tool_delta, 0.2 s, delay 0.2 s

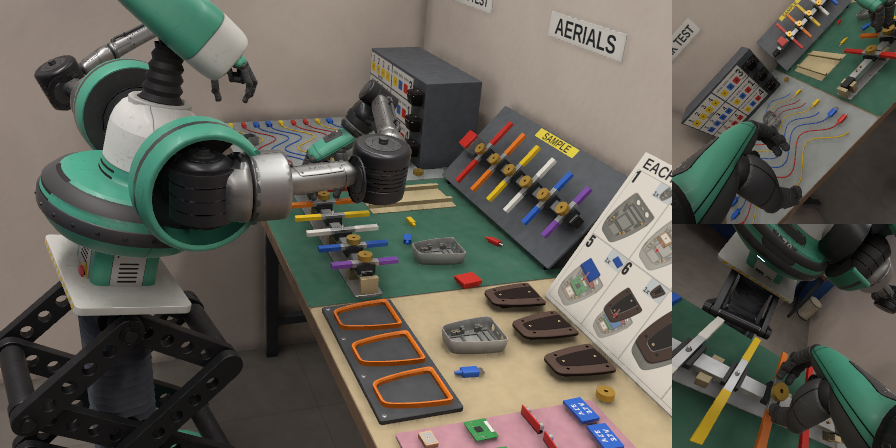R -3 594 1424, -1 100 0, -98 -1 -18, 34, tips 15 22 124, 24 71 125, 6 71 125, -10 40 66, -21 39 59. L -237 498 1784, 0 100 1, -100 0 -5, 50, tips 15 -14 125, 24 -79 125, 7 -80 125, -10 -40 66, -21 -39 59. Base. Camera 670, 1 42 91, 100 -4 0

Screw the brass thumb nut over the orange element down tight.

R499500501501501413501t500500500i499500500m500500500r500500500l500500499 L500500500500500500499t500501500m500500500r500500500l500500500 B500500500
